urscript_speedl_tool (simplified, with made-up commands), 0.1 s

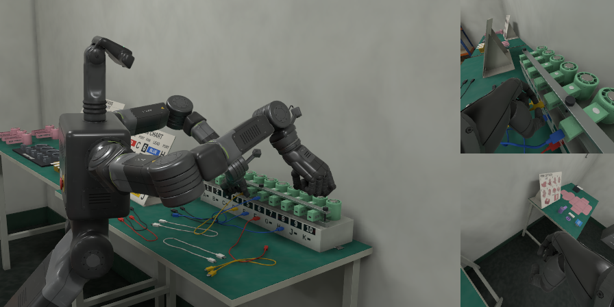R 207 452 1382, 5 96 29, 86 10 -49, 11, tips 17 29 106, 17 66 108, 6 43 74, -10 40 65, -21 39 60. L 58 673 2042, 41 85 33, 53 7 -85, 2, tips 18 -34 107, 19 -57 108, 7 -45 63, -11 -43 56, -22 -42 51. Base. Camera 776, 0 25 97, 100 -1 0

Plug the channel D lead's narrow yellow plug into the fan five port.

right: speedl(in_tool([-0.003, -0.003, -0.003, 0.00, 0.00, 0.00]), a=5)
right: rq_move(226)
right: set_thumb([0.000, 0.000, 0.000])
right: set_index([0.000, 0.000, 0.000])
right: set_middle([0.000, 0.000, 0.000])
right: set_ring([0.000, 0.000, 0.000])
right: set_little([0.000, 0.000, 0.000])
left: speedl(in_tool([0.013, 0.001, 0.005, 0.04, 0.07, -0.12]), a=5)
left: rq_move(255)
left: set_thumb([0.005, -0.010, -0.010])
left: set_index([0.001, 0.010, -0.010])
left: set_middle([0.000, 0.000, 0.000])
left: set_ring([0.000, 0.000, 0.000])
left: set_little([0.000, 0.000, 0.000])
set_base([0.000, 0.000, 0.00])
